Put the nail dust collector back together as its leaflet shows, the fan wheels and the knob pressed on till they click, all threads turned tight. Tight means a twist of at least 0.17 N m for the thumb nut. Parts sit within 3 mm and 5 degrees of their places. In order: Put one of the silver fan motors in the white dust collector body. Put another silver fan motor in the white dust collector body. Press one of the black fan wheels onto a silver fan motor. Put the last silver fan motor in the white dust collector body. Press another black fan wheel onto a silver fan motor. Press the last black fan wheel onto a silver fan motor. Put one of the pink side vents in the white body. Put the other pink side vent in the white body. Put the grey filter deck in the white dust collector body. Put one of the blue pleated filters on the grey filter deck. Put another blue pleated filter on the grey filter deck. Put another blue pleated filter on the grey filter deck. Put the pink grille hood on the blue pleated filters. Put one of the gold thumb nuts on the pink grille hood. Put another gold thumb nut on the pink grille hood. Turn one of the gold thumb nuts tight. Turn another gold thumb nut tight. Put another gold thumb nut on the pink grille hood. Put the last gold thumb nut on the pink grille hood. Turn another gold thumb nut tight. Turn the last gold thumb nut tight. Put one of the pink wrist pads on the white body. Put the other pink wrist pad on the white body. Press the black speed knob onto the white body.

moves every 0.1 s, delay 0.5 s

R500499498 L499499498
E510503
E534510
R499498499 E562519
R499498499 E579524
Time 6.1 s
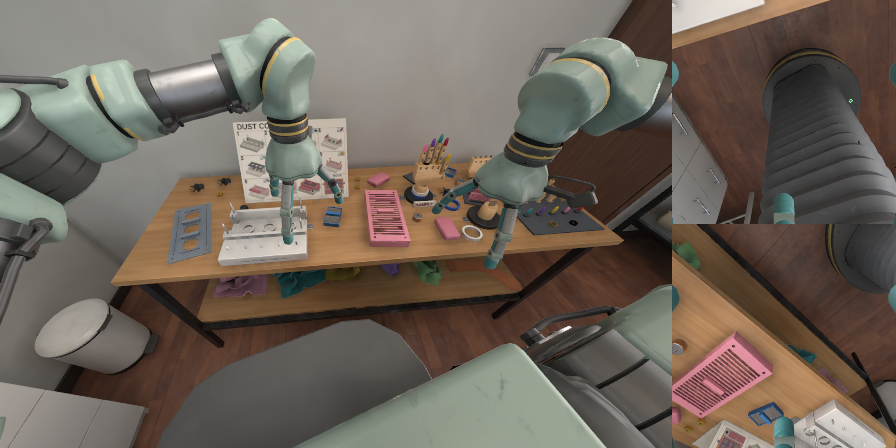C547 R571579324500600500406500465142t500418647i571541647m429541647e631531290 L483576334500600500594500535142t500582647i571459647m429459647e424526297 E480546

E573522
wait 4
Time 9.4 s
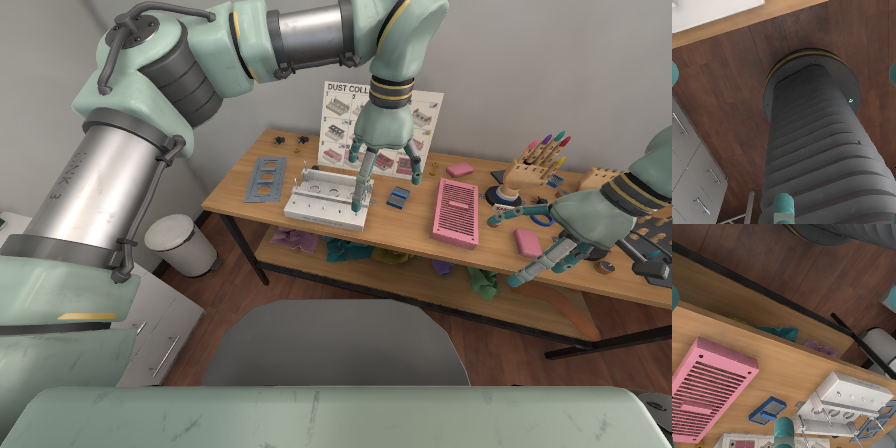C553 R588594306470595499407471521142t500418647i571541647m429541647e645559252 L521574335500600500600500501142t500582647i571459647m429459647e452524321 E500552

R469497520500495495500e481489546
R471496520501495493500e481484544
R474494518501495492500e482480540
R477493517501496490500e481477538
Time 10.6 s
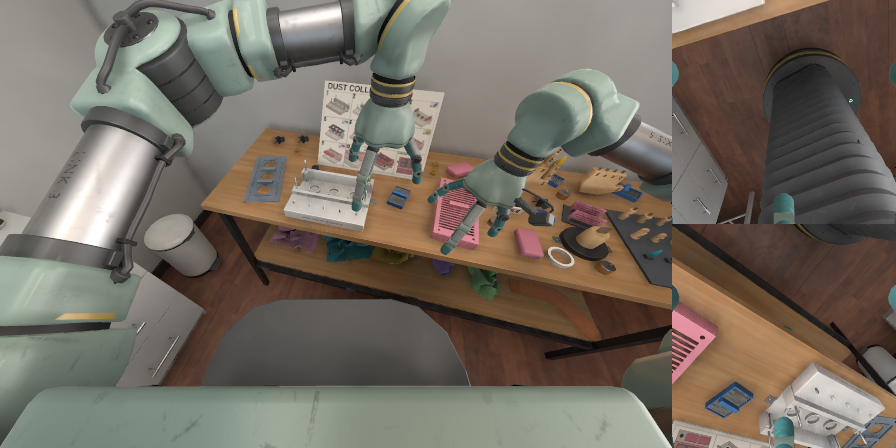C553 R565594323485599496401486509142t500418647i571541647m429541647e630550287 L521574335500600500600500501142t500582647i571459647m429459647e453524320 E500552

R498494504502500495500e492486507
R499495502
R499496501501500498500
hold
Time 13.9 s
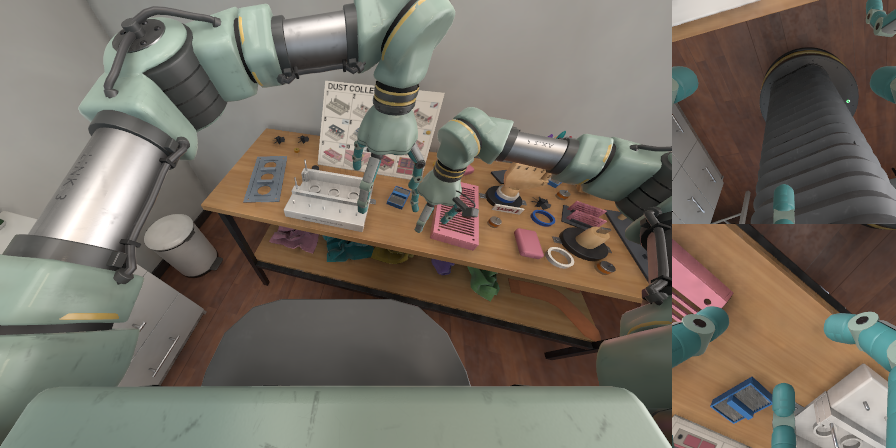C553 R561616344501600500400501509062t500453647i531518647m469518647e617552302 L523577331500600500600500505119t500568647i559466647m441466647e455527321 E500552

Rt500514497i488493495m512493495 L517562465500478500500t500491500i490506500m510506500e523557500
Rt500496502i512507504m488507504 L511567476500479500500t500491500i490506500m510506500e517561498
Rt500495502 L507569484500480500500t500491500i489506500m511506500
L503565491500482499500t500490500i495503500m505503500
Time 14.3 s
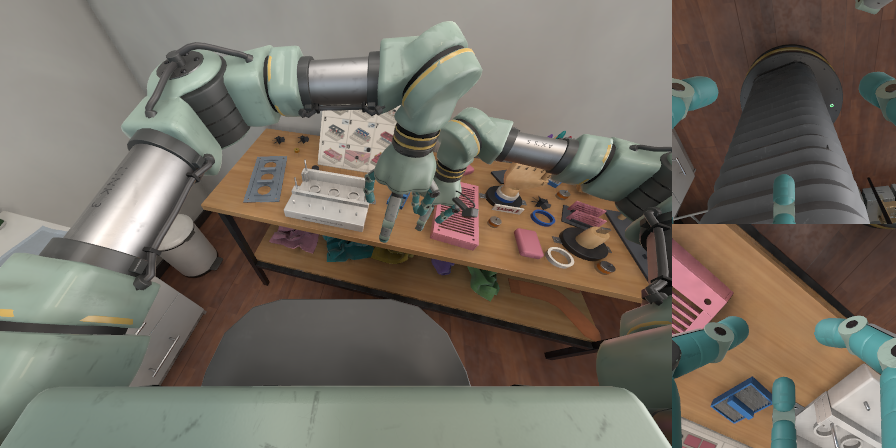C553 R561616344501600500400501509046t500465646i525514646m475514646e617552302 L531587317500600500598500522096t500561647i547473647m454473647e462537322 E500552

L500557495500485499500t500488500i495503500m505503500
L499544497501489499500t500488500
L499532499501493500500t500496499i494504498m507504498
L499519499t500484495i478513491m522513491
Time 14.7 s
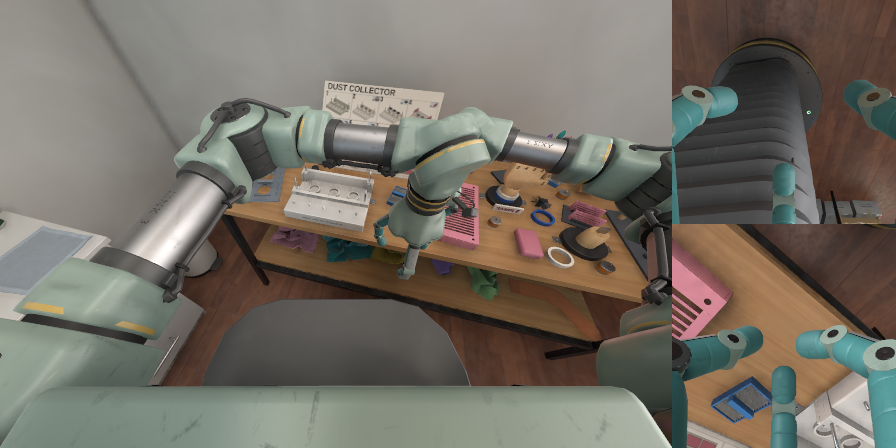C553 R561615344501600500400501509032t500473645i519511644m481511644e617552303 L536605307500600500591500543071t500550647i535480647m465480647e468553322 E500552

L499509499500498500500t500495499i495503499m505503499
Lt500484496i485508494m514508494
Lt500504502i512493504m488493504
hold
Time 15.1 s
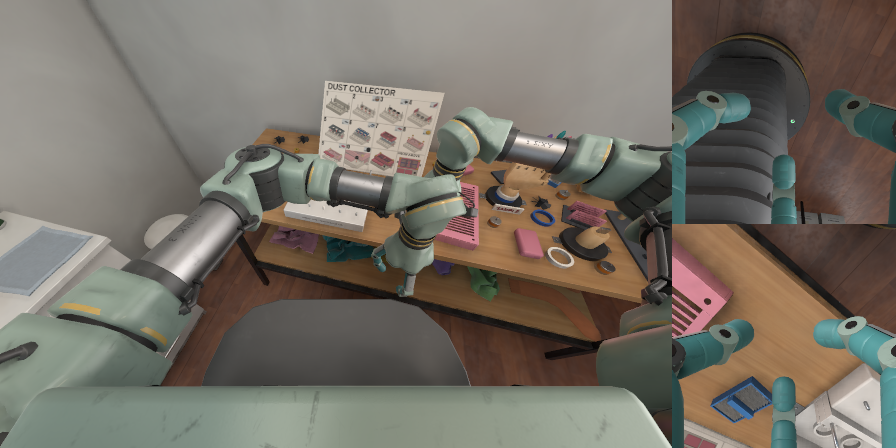C553 R561616344501600500400501509047t500468646i527516646m472516646e617552302 L537623306500600500583500556053t500536647i529483647m471483647e468566321 E500552

hold
hold
hold
L499497498
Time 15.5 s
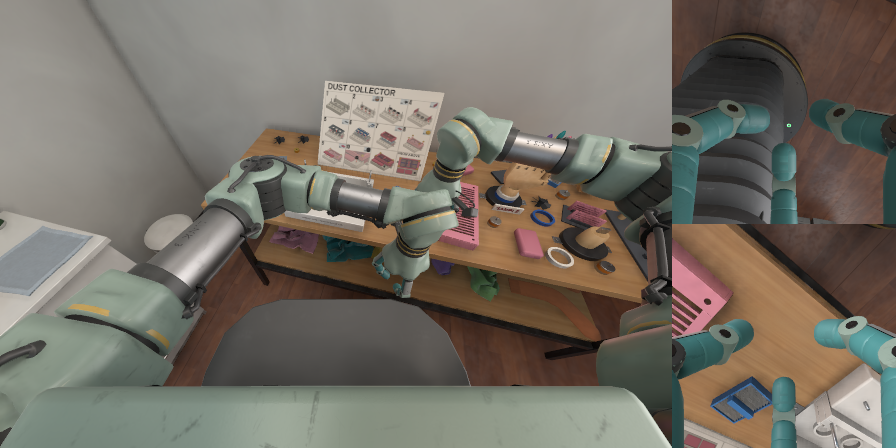C553 R561616344501600500400501509048t500468646i528516646m472516646e617552303 L537626306500600500582500558023t500524644i515491642m485491642e468568320 E500552

hold
hold
hold
hold
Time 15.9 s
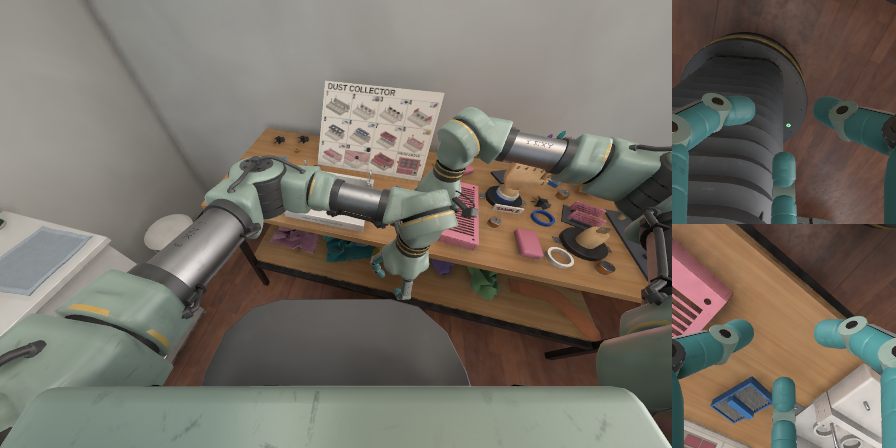C553 R561616344501600500400501509048t500468646i528516646m472516646e617552303 L537626306500600500581500558047t500531646i528484646m473484646e468568320 E500552

B500499500
B500495500
B501489500
L500499499 B502482500
B503475500
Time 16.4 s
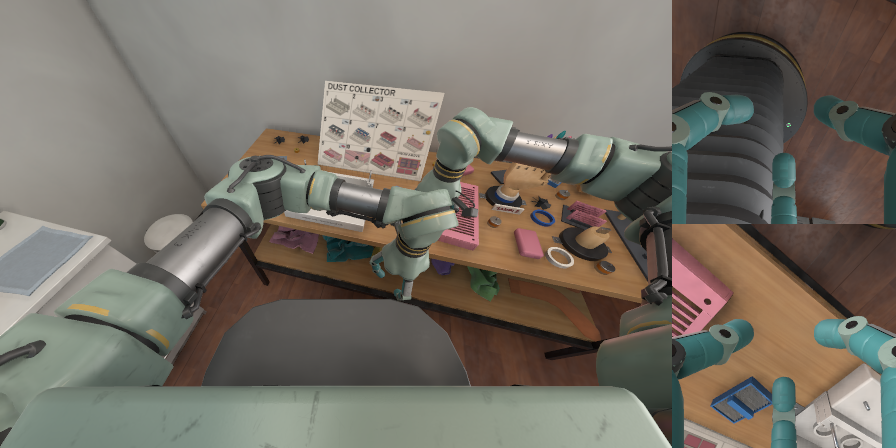C553 R561616344501600500400501509048t500468646i528516646m472516646e617552303 L537626306500600500581500558048t500532646i528484646m472484646e468567321 E500552

B503469500
B503464501
B504459501
B504454501
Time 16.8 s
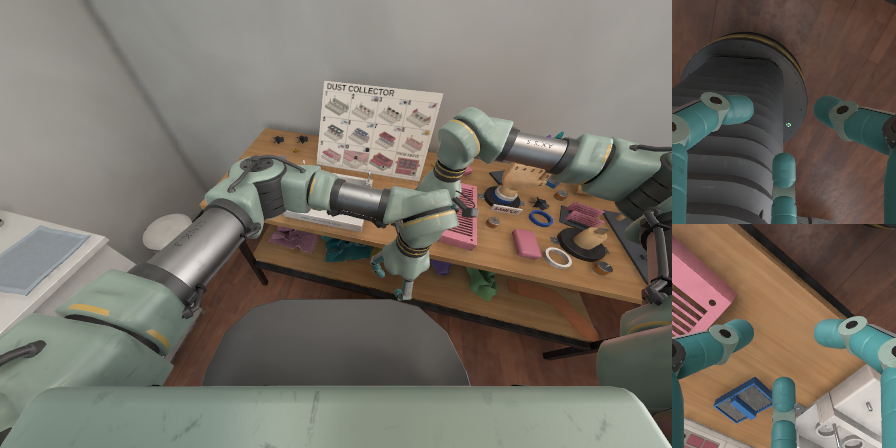C553 R561615344501600500400501509048t500468646i528516646m472516646e618552303 L537626306500600500582500558048t500532646i528484646m472484646e470567321 E500552

B505449500
B505444500
B506440500
B506437501
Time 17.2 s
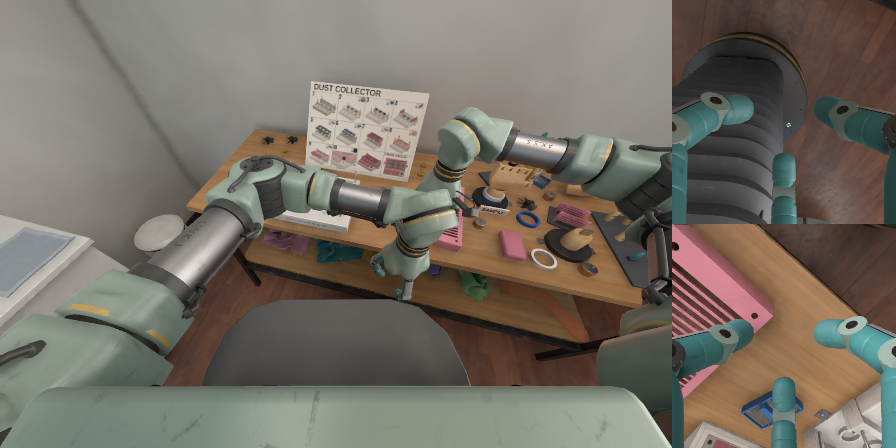C553 R561616344501600500400501509048t500468646i528516646m472516646e617552302 L537626306500600500581500558048t500532646i528484646m472484646e469567321 E500552

B506435501
B506433501
B506431501
B507430501
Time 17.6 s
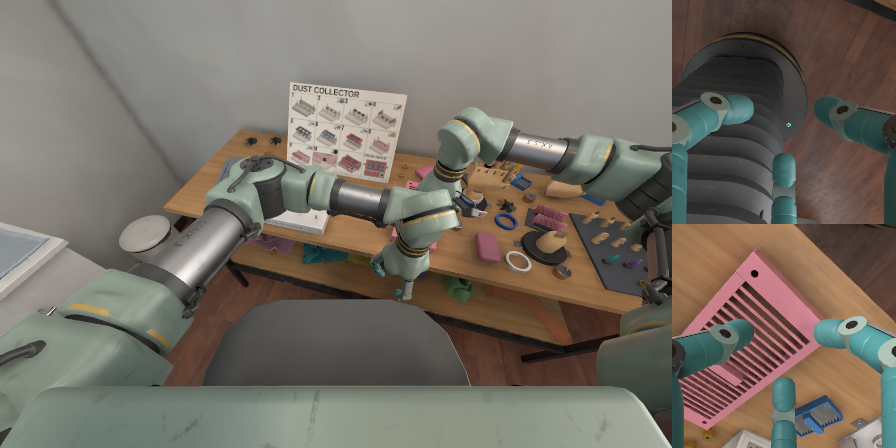C553 R561616344501600500400501509048t500468646i528516646m472516646e617552302 L537626306500600500582500558048t500532646i528484646m472484646e469567321 E500552

B507429501
B507430500
B506430500
B506432500
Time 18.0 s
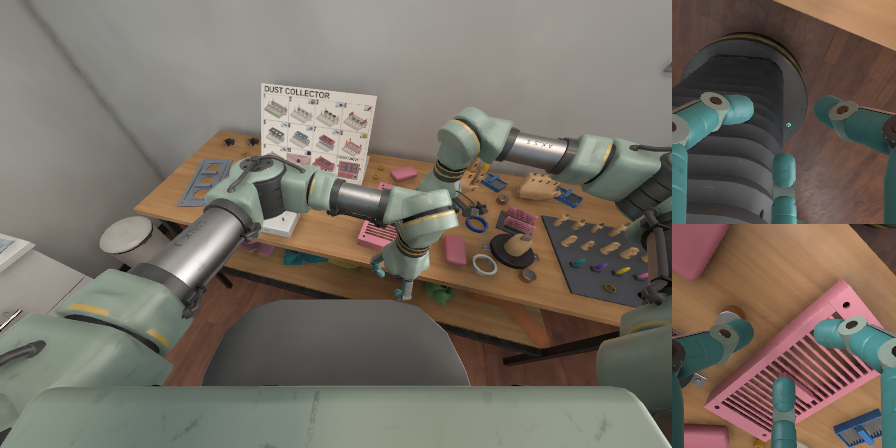C553 R561616344501600500400501509048t500468646i528516646m472516646e617552302 L537626306500600500581500558048t500532646i528484646m472484646e468567321 E500552

B506434501
B506436501
B506439501
B506442501
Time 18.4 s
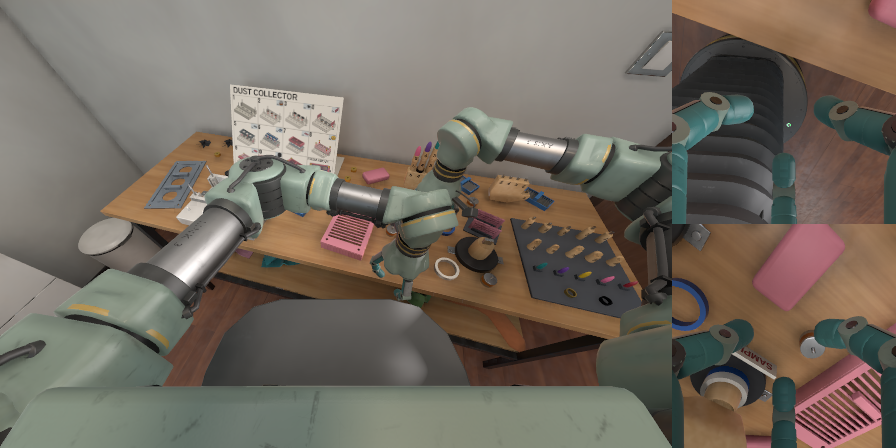C553 R561616344500600500400500509048t500468646i528516646m472516646e616552302 L537626306500600500581500558048t500532646i528484646m472484646e468567320 E500552

B505447500
R498498499 B504451500
B504456500
B504461501
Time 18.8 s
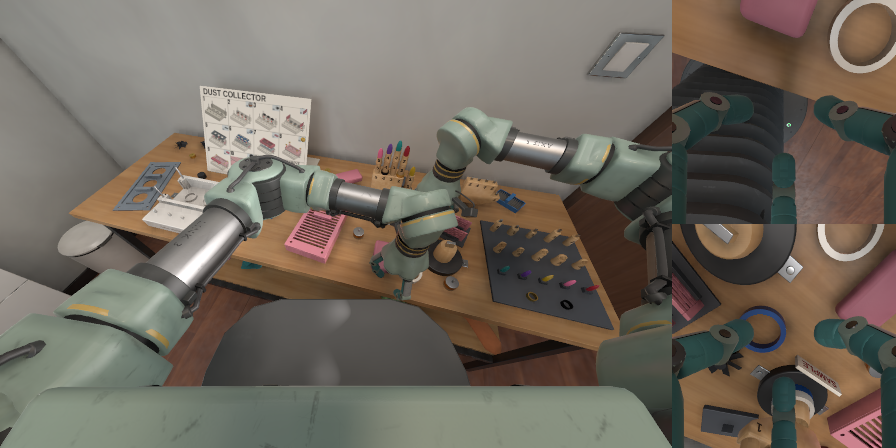C553 R560616344500600500400500509048t500468646i528516646m472516646e616552303 L536626306500600500581500558048t500532646i528484646m472484646e468567321 E500552

B503467501
B502473500
B502479500
B502485500
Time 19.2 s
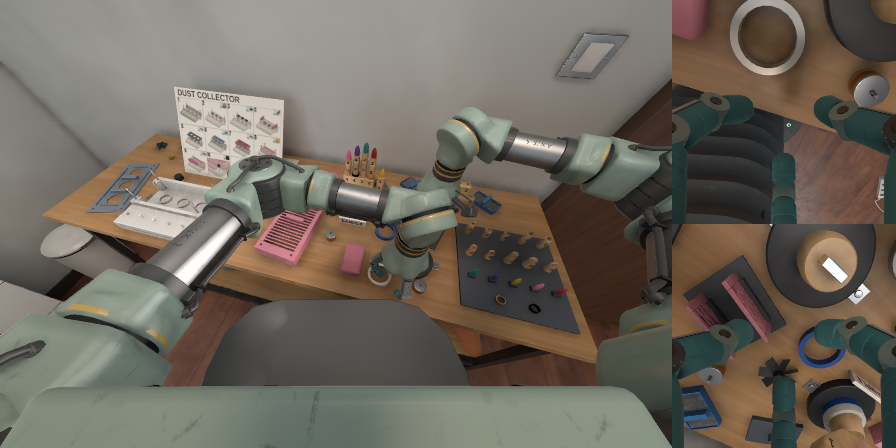C553 R560616344500600500400500509048t500468646i528516646m472516646e616552303 L536626306500600500581500558048t500532646i528484646m472484646e467567321 E500552

B501492501
hold
hold
hold
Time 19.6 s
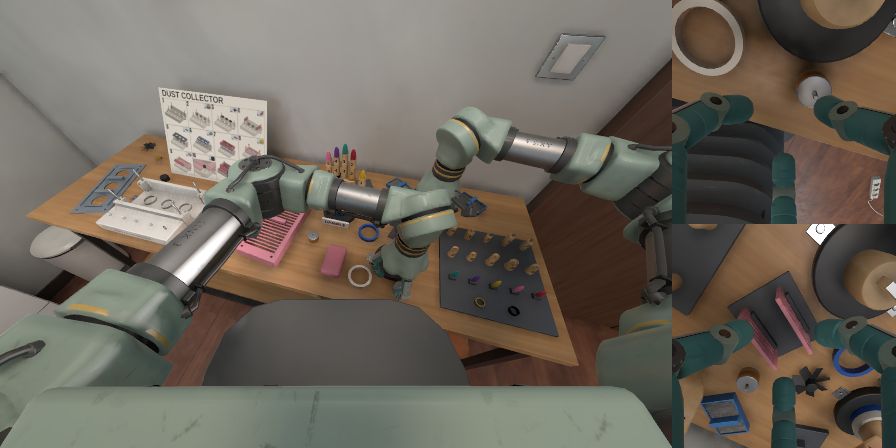C553 R560616344500600500400500509048t500468646i528516646m472516646e616552303 L536626306500600500581500558048t500532646i528484646m472484646e467567321 E500552

hold
hold
R499502507
R495504516
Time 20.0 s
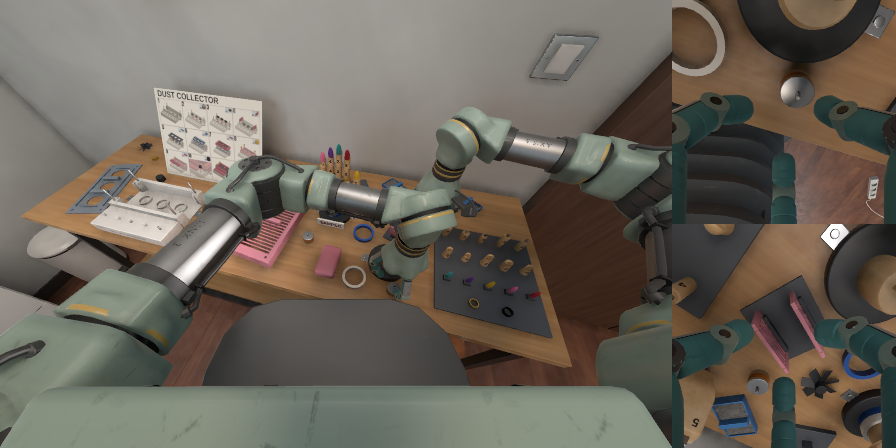C553 R560616344501600500400501509048t500468646i528516646m472516646e616552303 L536626306500600500581500558048t500532646i528484646m472484646e467567321 E500552

R491508531
R489512543
R487517556
R487520563500499500500
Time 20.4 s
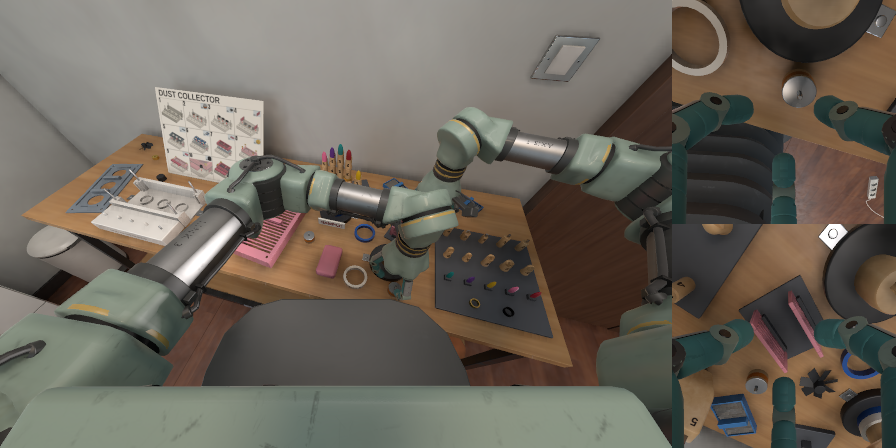C553 R561616345500600500400500509048t500468646i528516646m472516646e616552303 L537626306500600500581500558048t500532646i528484646m472484646e468567321 E500552

R487519562
R488517556
R490513543
R493509531
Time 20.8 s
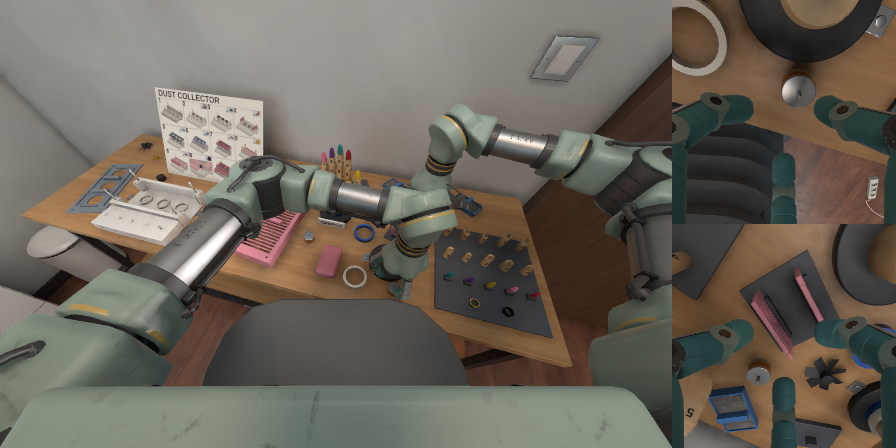C553 R558619356500600500400500509048t500468646i528516646m472516646e609554308 L537626306500600500581500558048t500532646i528484646m472484646e468567321 E500552

R495505518
R497501509
R498500503501500500500
hold
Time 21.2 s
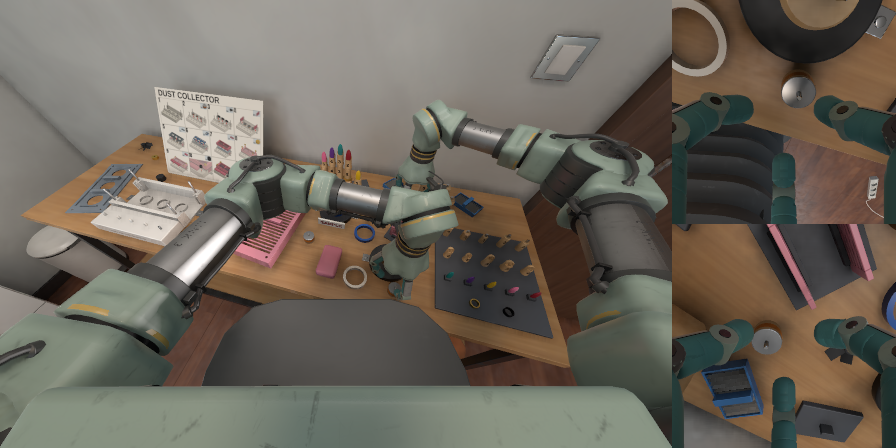C553 R554625373500600499400500508048t500468646i528516646m472516646e595557316 L537626306500600500581500558048t500532646i528484646m472484646e468567320 E500552

R499498499
hold
hold
hold
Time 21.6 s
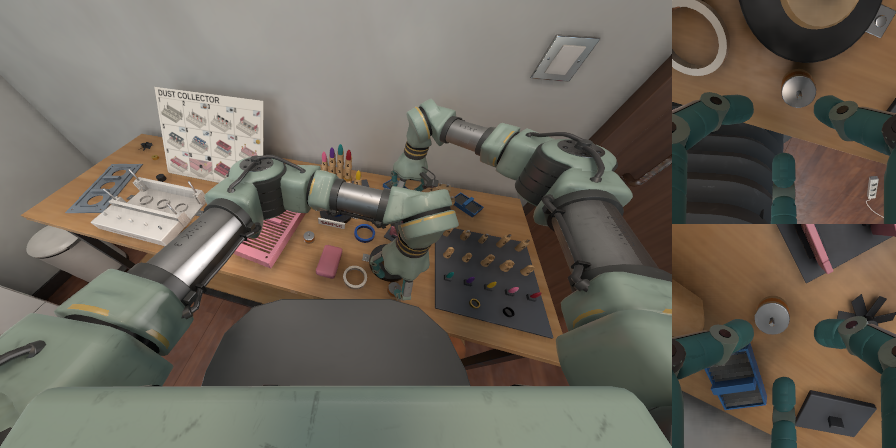C553 R554626378500600499400500508048t500468646i528516646m472516646e590558318 L537626305500600500581500558048t500532646i528484646m472484646e468567320 E500552

L501504500
R500500499 L505510500
R502507499 L508520501
R505516500 L511527501
R507527501 L509531502
R508535501 L507531501
R506534500 L503526500
